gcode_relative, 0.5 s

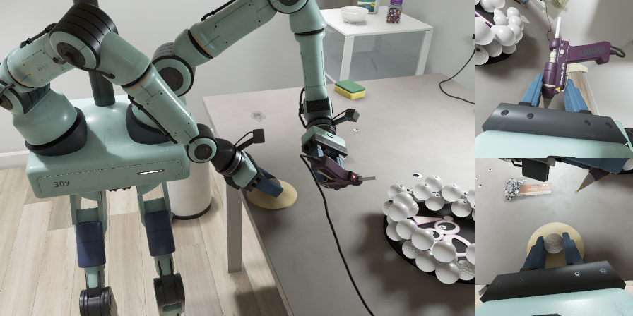R 157 366 30, -6 75 -65, 100 8 0, 35. L 245 465 93, 93 -23 -29, -6 -86 50, 43. Camera 953 92 635, -82 20 -53, 23 97 0

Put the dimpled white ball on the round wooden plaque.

T1 G91 G1 X-0.1 Y-0.5 Z-2.8 A0.2 B0.0 C0.0 S64.0
T2 G91 G1 X0.0 Y0.0 Z0.0 A0.0 B0.0 C0.0 S33.3
